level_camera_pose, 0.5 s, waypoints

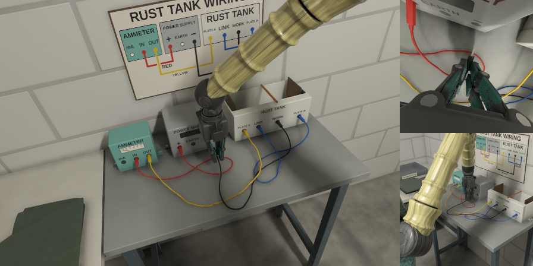R -15 626 638, 0 100 0, 97 0 26, 10. Camera 1503, -7 64 77, 99 11 0
R496656410500600500597500526010

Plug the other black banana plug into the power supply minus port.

R492657416500600500597500526000
